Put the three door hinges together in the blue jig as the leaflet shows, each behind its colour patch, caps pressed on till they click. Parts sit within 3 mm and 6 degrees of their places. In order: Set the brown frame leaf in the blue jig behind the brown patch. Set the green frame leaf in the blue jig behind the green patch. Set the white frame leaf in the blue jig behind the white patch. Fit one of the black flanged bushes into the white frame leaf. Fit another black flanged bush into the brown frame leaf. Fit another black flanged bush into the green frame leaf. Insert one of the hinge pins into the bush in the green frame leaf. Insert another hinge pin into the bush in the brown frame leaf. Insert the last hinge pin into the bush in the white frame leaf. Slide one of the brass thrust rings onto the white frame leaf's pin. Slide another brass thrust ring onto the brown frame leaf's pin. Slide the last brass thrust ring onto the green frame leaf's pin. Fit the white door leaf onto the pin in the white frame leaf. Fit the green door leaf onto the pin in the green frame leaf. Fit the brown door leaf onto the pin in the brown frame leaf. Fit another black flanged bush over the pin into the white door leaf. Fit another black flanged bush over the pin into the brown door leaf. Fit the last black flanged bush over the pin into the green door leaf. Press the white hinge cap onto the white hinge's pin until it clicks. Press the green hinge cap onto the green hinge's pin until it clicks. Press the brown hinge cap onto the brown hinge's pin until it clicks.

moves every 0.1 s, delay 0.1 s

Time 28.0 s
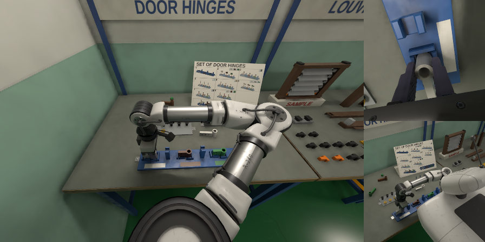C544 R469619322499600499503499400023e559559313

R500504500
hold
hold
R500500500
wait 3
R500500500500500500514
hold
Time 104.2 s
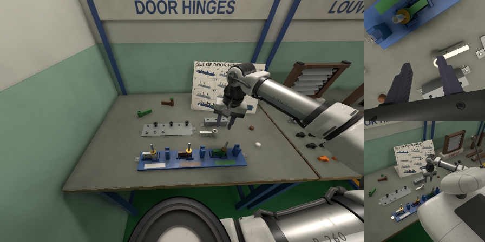C544 R545597345500600500406500535038e582545262

R499512515501545501500e498501512
R499513515501545501500e499508516
R500515514500545500500e499508516
R500517514500544500500
R500517512501536500500
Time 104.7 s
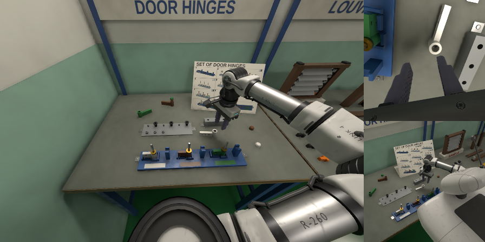C544 R545604352500600500464500593038e582548270

R499514508501525500500
R500509504500514500500
R500504502
hold
hold
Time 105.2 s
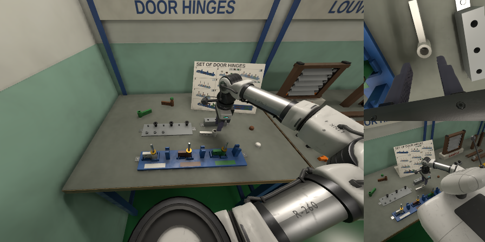C544 R545611356501600500504500600038e580548274

hold
R497509500500500501500
R494519501
R495527502
R497529501
R499524500
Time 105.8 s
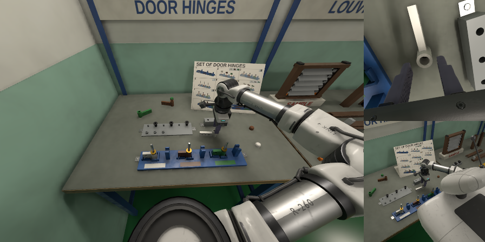C544 R543618357500600500504500600038e581551275

R500516500
R500508500
hold
hold
R500500500500500500480
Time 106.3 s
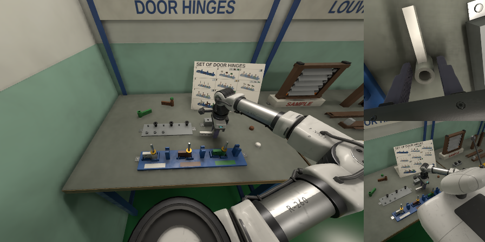C544 R543625357500600500504500600038e582554276

hold
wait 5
R500500500500500500492
hold
hold
R500492500
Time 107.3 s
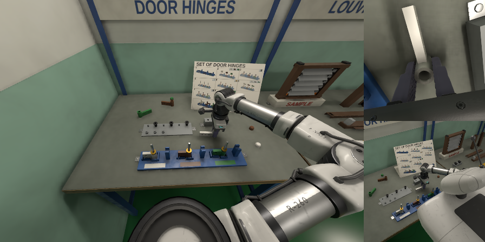C544 R543625357500600500504500600024e582554276

R498483499500498500500
R493472497500492500500
R487464494500483500500
R478460489500472500500
R469460485500462500500e497492500
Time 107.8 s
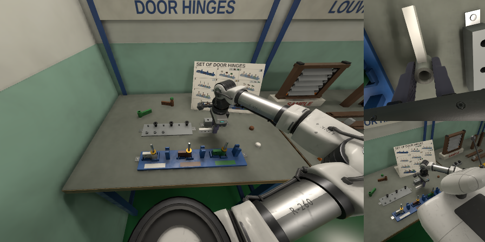C544 R540614355500600500491500600024e581549275

R464465484500456500500
R463471484499455500500
R463475483499455500500
R463478483500455500500
R464481483500455500500
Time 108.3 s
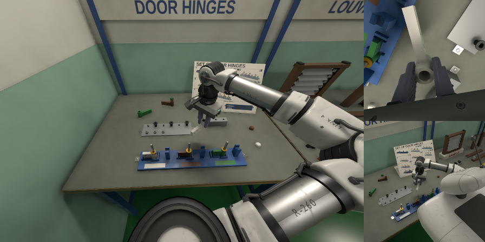C544 R523598348500600500429500570024e579546277

R463482483499455500500
R463484484499455500500e492508525
R463486484500455501500
R464488483500455501500
R464489483500455500500
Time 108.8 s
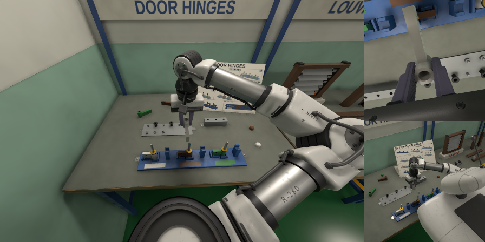C544 R502587338500600500401500484024e575549288

R463490483500455500500e482491522
R463492484500455500500e480489522
R463494483500455500500
R463496483500455500500
R465500484500457500500e477495523
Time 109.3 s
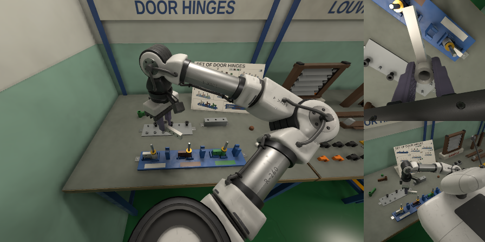C544 R482582329499600500447500415024e565547302

R468505485500461500500e479494519
R478509489500472500500
R488511495500484500500
R495507499
hold
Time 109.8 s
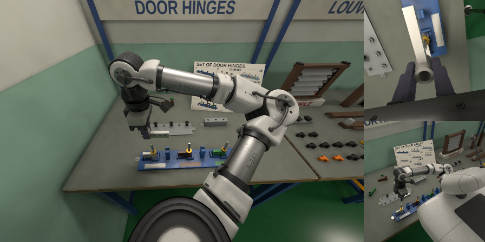C544 R468586322500600500504500400024e556548312

R500500499500500500500
hold
R501501500
R502508501
R502515501
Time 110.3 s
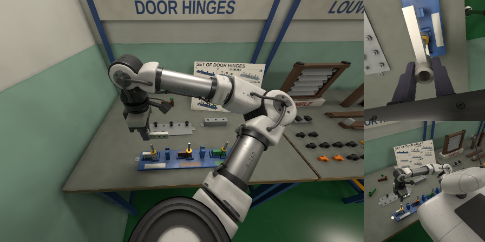C544 R468586322499600500506500400024e555549313

R503520501
R503520500500500499500
R502516500
R500511500
R500507500
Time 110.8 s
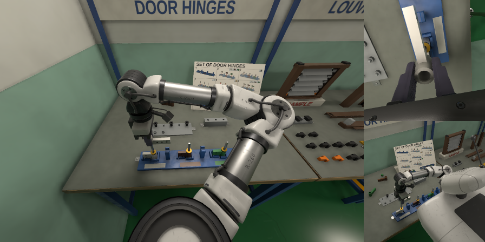C544 R469596322500600500506500400024e557553313

R500506500
R500507500
R500508500
R500510500
R500514500
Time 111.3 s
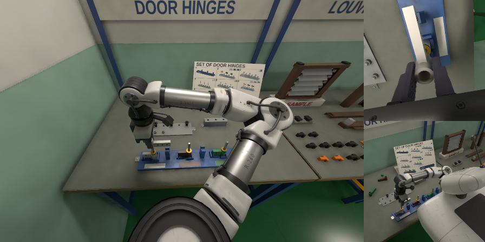C544 R469600322500600500506500400024e558555313

R500517500
R500517500
R500514500
R500511499
R500507499
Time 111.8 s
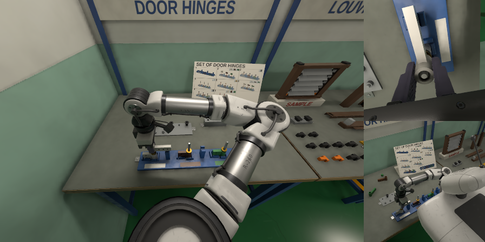C544 R469608322500600500506500400024e558559314

R500505500
hold
hold
R500501500500500500513
hold
hold
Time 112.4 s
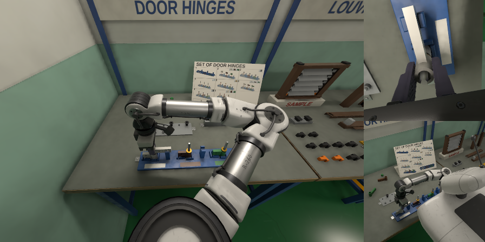C544 R469611322500600500506500400024e558560314

hold
hold
hold
R500498500
R500491500
R499482501
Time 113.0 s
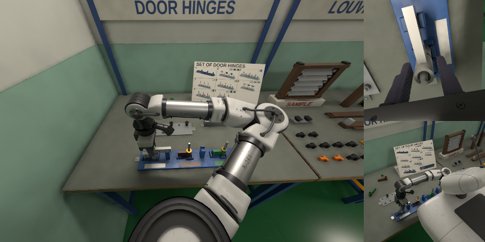C544 R469611322500600500506500400037e558560314

R497472505500499500500
R494467512500497500500
R487471528500494500500
R480479544500490500500
R476489553500488500500
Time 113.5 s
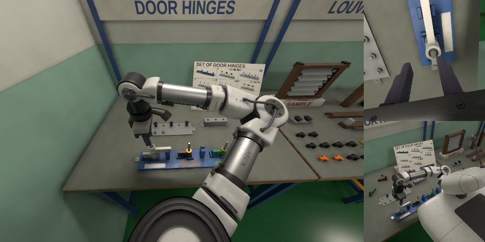C544 R466597328500600500510500401037e554554316

R474496556500488500500
R473502557500488500500e464495519
R474506558501487500500e463492516
R474508558502487500500
R474511557501488500500
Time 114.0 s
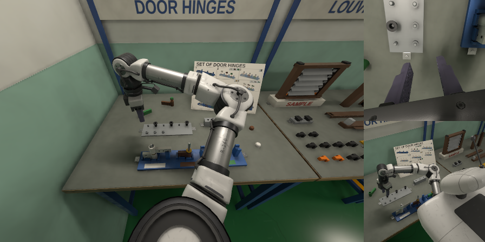C544 R452594358500600499533499405037e535552327

R474515556501488500500
R475519555502488500500
R477523552502488500500
R480526546501490500500
R486526531501493500500
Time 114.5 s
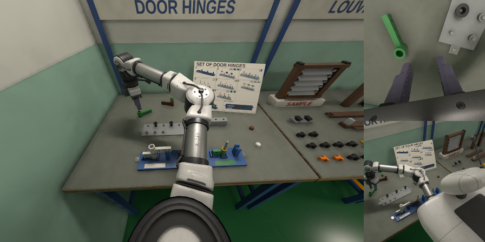C544 R438602387500600499553499415037e511558336

R492521517
R498512507
R500504502501499500500
hold
hold
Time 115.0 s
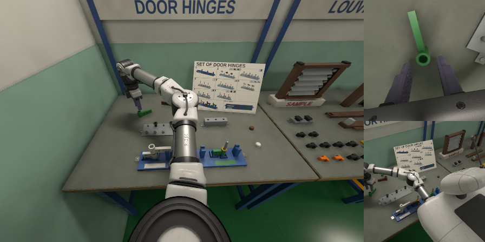C544 R434611396500600500559500419037e502562338

R497509500
R495518500500500501500
R495527500
R498529501
R500524500
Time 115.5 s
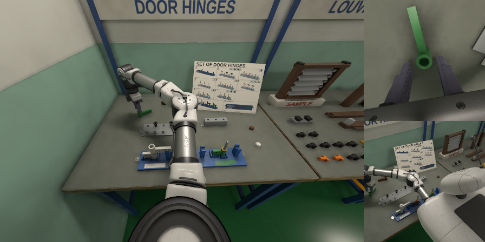C544 R433618396500600500559500419037e502566338

R500516500
R500508500
hold
hold
R500500500501500500480
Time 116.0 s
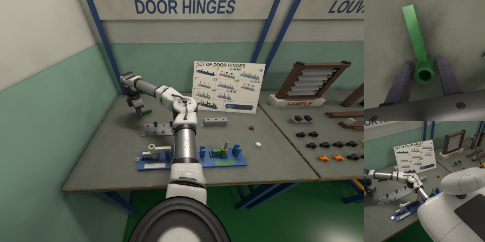C544 R433625396499600500559500419037e502570338

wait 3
R500500500
hold
R500500500500500500492
hold
hold
R502493499
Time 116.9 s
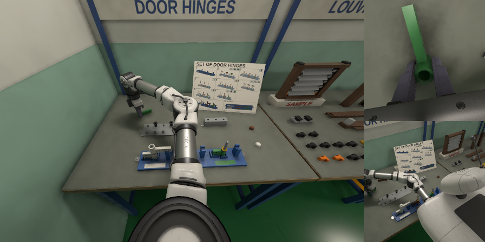C544 R433625396499600501559501419024e503570338

R506485496500501500500
R519477488500503500500
R533474479500505500500
R543473473500507500500
R548476470499507500500
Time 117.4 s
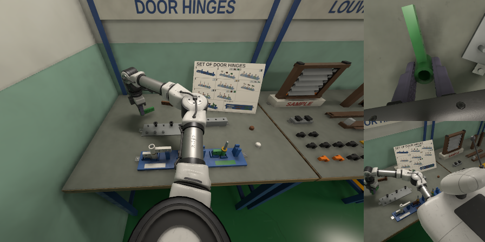C544 R441617391499600501556501417024e513565337

R550478468499507500500
R551480468499508500500
R552480467499508500500
R552481467499508500500
R552482467499507499500
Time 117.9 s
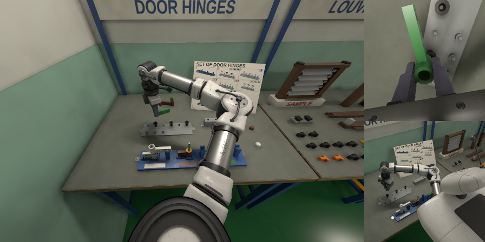C544 R467605375499600501543502410024e543558325

R552483467499507499500e545496463
R552484467499508500500
R552485467499508500500
R553485467499508500500e537491450
R553485466499508500500e533482442
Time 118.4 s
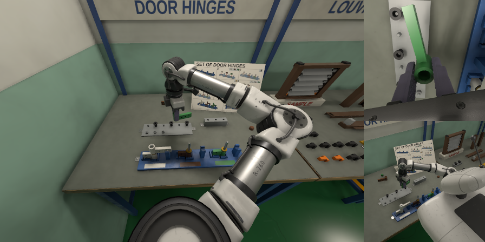C544 R495597357499600501530501405024e567556304

R553486466499508500500e529486440
R553487466500508500500
R553487466500507500500
R553488466499507499500e514491439
R551490467499508499500e509488438
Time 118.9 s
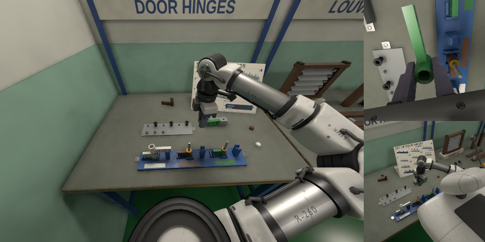C544 R523589339499600502516502401024e582552273

R547492470499508500500e507498444
R536497478500505500500e504505461
R523502486499503500500e500499474
R510502494e499496487
Re499496496
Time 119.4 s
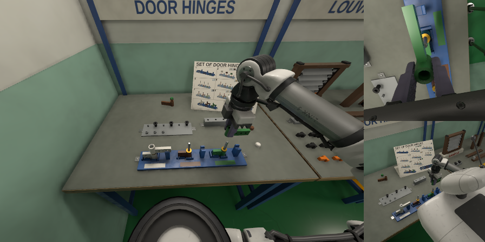C544 R544587326499600501505501400024e585550247

R500500500500500499500
R500500500
R500501500
R501507501
R502514501
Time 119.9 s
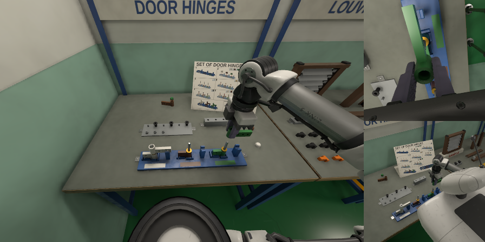C544 R545587325500600500505500400024e585549246

R502518501
R502519500500500499500
R501515500
R500510500
R500506501
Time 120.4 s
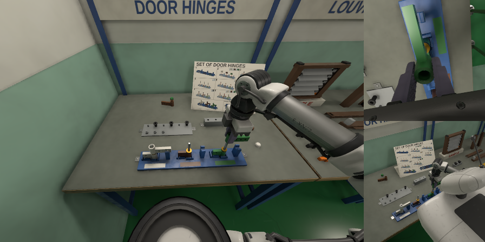C544 R546596326500600500505500400024e586553246

R500506500
R500507500
R500508500
R500511500
R500514500
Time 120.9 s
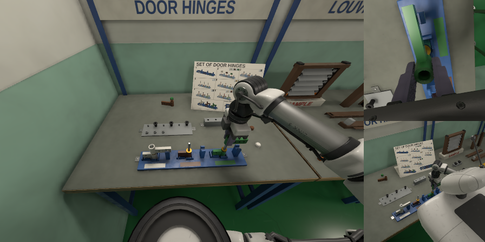C544 R546600326500600500505500400024e586555246

R500516500
R500517500
R499514500
R499510500
R500507500
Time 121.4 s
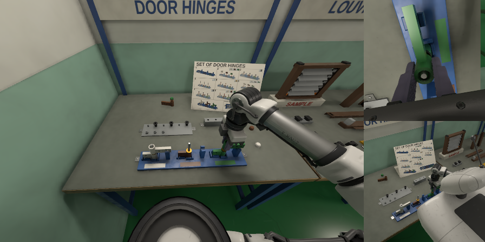C544 R546608326500600500505500400024e587559246

R500505500
hold
R500500500
hold
hold
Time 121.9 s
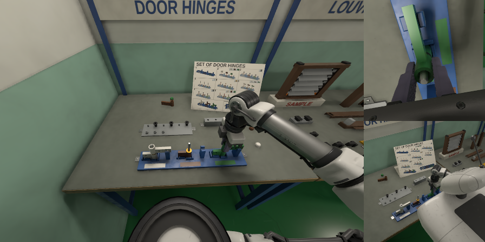C544 R545611326500600500505500400024e588560246

R500500500500500500513
hold
hold
hold
hold
hold
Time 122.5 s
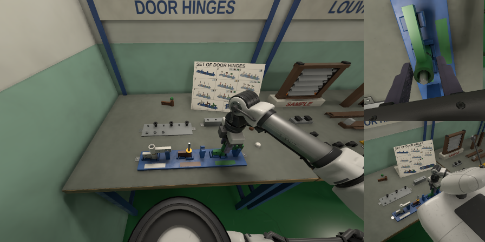C544 R545611326500600500505500400037e588560246

R500496500
R500488500
R499477502500502500500
R496467505500505500500
R490464515500514501500
R482469528500527502500
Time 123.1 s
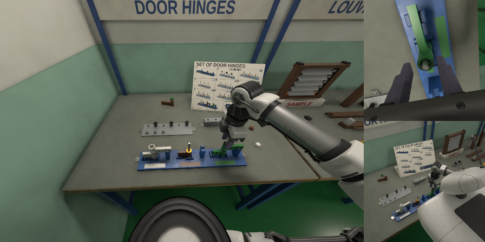C544 R545601327501600500501500400037e586555247

R476479539500537502500
R473487544500543502500e487482547
R472494545500545502500e486490549
R471498546500545502500e486500551
R471501546500545502500e483500549
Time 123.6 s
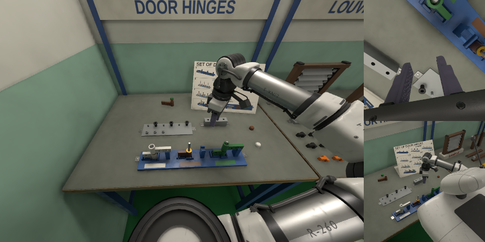C544 R532591347498600500439499421037e580543270

R472504546500545503500e482507549
R472506546500545503500e479506547
R472508547499545502500e475500543
R472508547499545502500e472499541
R472509546499545503500e472510542
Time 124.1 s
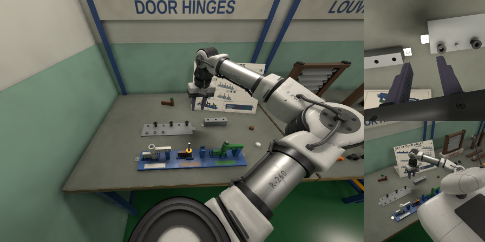C544 R517593372495600501400495493037e569544295

R473511546498546503500e469511540
R473513546497546503500e465507537
R472513546498545502500e461506536
R472514546498545502500
R472516547497545503500
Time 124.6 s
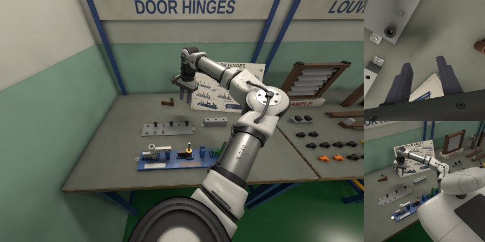C544 R502598396492600502429493570037e550548317

R472517547497545503500
R474518544497543503500
R477519540497539502500
R482518532497531502500
R488515520498520501500
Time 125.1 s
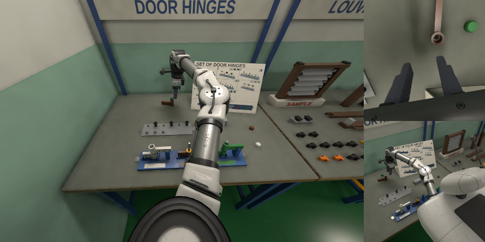C544 R488605418489599503495497600037e522556333

R495510510500510500500
R499505504
R501502502500501500500
hold
R500501500
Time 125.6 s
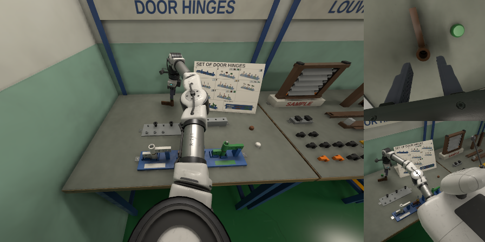C544 R484610426488599503521500598037e511560336

hold
R500501500
R499505500
R497511500
R496519500
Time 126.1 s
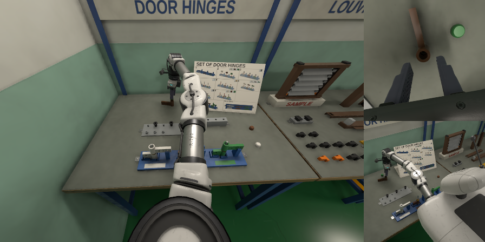C544 R483611426488599503521500598037e511561337

R496526500
R498526500
R499521500
R500514500
R500509500
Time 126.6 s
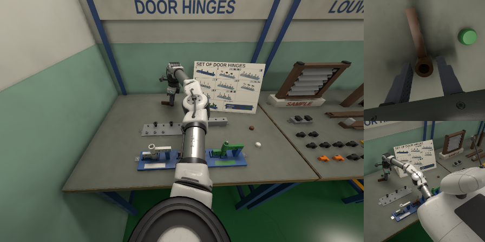C544 R482623426488599503521500598037e513566337

R500504501
R500502500
hold
R500500500500500500480
hold
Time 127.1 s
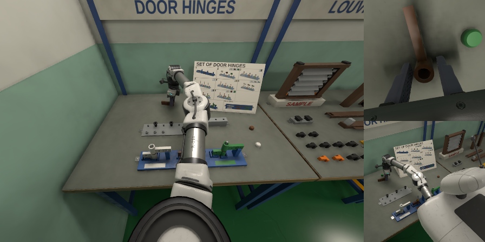C544 R482625426488599503521500598037e513567337

hold
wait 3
R500500500500500500492
hold
hold
R500493498500498500500
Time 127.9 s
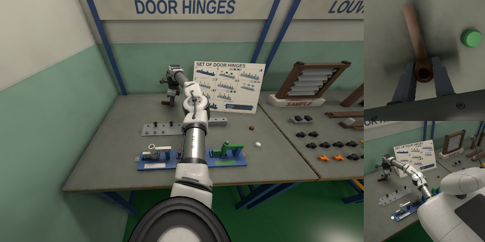C544 R482625426488599503521500598024e513567337

R501485495501495499500
R504477484502484498500
R507473471502472498500
R510473460503463497500
R511475455503457496500
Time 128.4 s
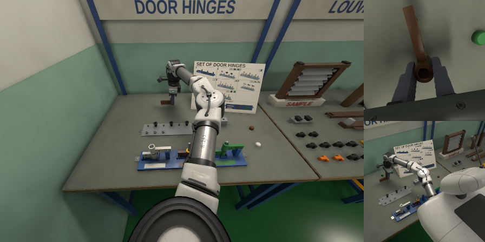C544 R484615417491600503491496600024e523560334

R511477452502455496500
R510478452502454496500
R511480452501454495500
R511481452501454495500
R511482452500454496500
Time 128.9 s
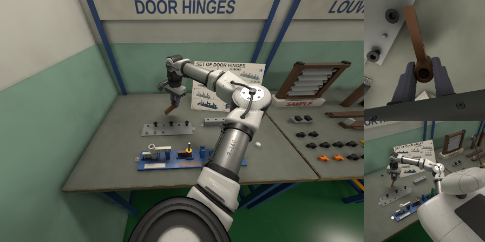C544 R490604392497600503420496560024e546548320

R512483452499454496500
R511483453499454496500
R511484453498454496500
R511485452498455496500
R511485452497455496500
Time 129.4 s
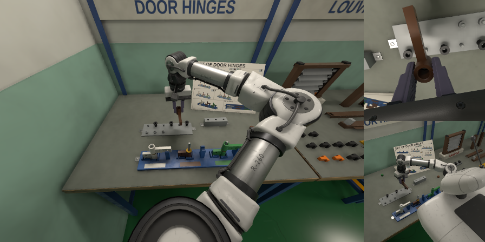C544 R496595366502600502402503479024e560544306

R512485452497454495500e520506478
R511486452496454496500
R511488452495454496500
R511489453495455496500e515501476
R511491456495457496500e513496474
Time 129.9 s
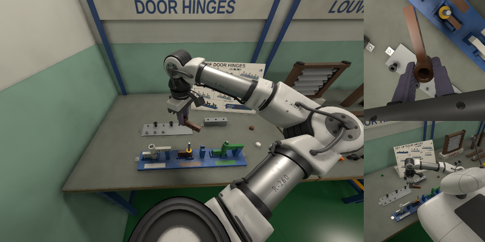C544 R502588340508600501452505412024e571547293

R510493460495461497500e511494474
R507497470496472498500e507493478
R504501482497483498500e504496487
R502502492498491499500e502500496
hold
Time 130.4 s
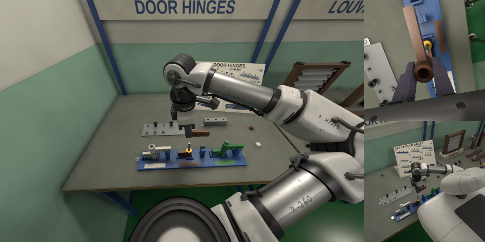C544 R506586325512599501501501400024e576544281

hold
hold
R501507500
R502515499
R502520499
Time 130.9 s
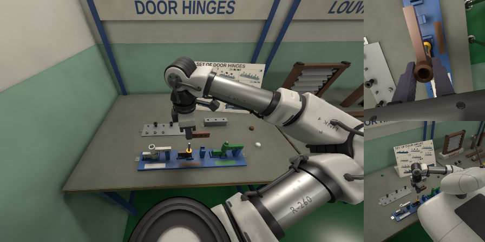C544 R506589324512599500504500400024e577545281

R502519500500501500500
R501515499
R500510500
R500507500
R500506500
